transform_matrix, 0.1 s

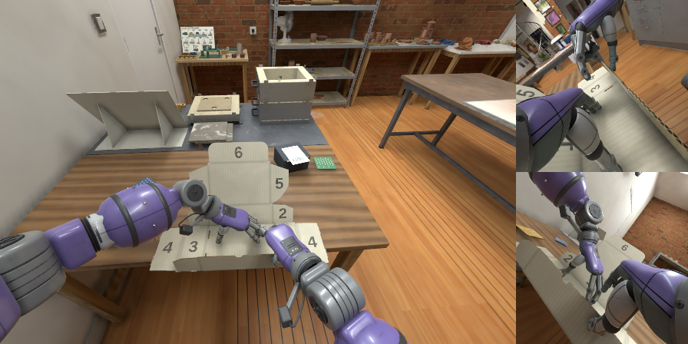R 430 -54 818, 42 18 -89, 82 35 45, 35, tips 16 12 124, 15 80 125, 6 43 74, -10 41 66. L 491 31 756, -2 -2 -100, 3 100 -2, 96, tips 15 12 123, 21 -106 124, 4 -107 125, -13 -107 122. Base. Head -4 42. Camera 172 -6 1312, 74 -6 -67, -8 -100 0
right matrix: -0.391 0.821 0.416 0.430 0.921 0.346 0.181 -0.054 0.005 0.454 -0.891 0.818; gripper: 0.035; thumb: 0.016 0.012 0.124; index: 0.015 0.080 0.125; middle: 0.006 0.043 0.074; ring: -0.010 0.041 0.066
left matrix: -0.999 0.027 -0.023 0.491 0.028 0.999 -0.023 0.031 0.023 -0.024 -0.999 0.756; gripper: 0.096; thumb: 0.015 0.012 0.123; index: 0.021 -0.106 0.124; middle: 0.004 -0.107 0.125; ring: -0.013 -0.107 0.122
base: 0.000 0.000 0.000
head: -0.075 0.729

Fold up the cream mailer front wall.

right matrix: -0.390 0.818 0.423 0.455 0.921 0.346 0.180 -0.055 0.000 0.460 -0.888 0.813; gripper: 0.020; thumb: 0.014 0.021 0.124
left matrix: -0.999 0.031 -0.034 0.489 0.030 0.999 0.011 0.033 0.034 0.010 -0.999 0.746; thumb: 0.015 0.013 0.122; middle: 0.006 -0.102 0.126
